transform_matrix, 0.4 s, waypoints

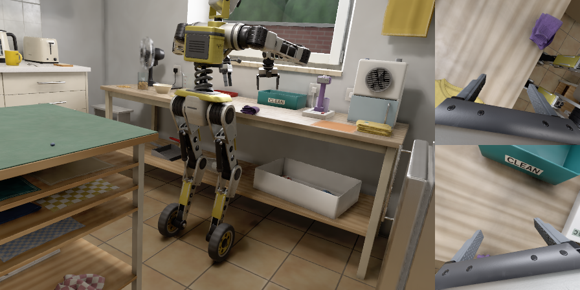R 501 -103 922, 24 1 -97, 53 -84 12, 109. L 366 104 921, 0 -24 -97, -96 -26 6, 88. Base. Camera -1410 -961 1121, 82 51 -28, 55 -83 8
right matrix: 0.811 0.532 0.244 0.501 0.546 -0.838 0.013 -0.103 0.212 0.122 -0.970 0.922; gripper: 0.109
left matrix: 0.272 -0.962 0.003 0.366 -0.933 -0.265 -0.243 0.104 0.234 0.063 -0.970 0.921; gripper: 0.088
base: 0.000 0.000 0.000

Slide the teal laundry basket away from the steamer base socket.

right matrix: 0.875 0.151 0.461 0.636 0.167 -0.986 0.007 -0.101 0.455 0.071 -0.888 0.921
left matrix: 0.272 -0.962 0.003 0.366 -0.933 -0.265 -0.243 0.104 0.235 0.064 -0.970 0.921
